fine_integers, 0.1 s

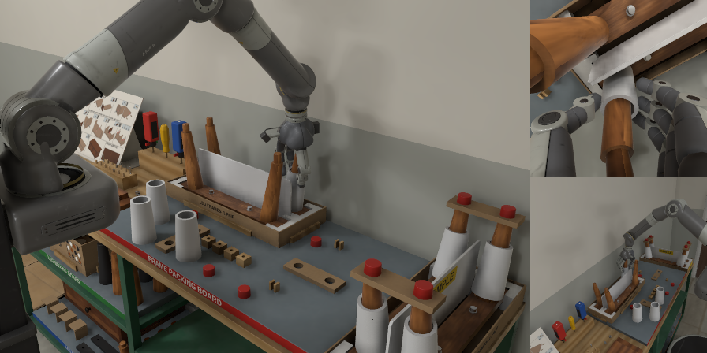R 741 28 961, 15 10 -98, 41 90 16, 50, tips 0 -37 176, 30 34 178, 0 37 178, -30 34 178. Base. Camera -206 -923 1515, 60 70 -39, 75 -66 0
74141,2766,96104,6559,29403,2008,5025,0,-3676,17627,3034,3417,17802,0,3679,17813,-3034,3431,17813,0,0,0

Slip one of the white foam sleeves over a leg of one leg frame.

74104,2743,96153,6559,29401,2000,4806,0,-3515,17596,3034,3435,17800,0,3588,17815,-3034,3450,17812,1,0,-1
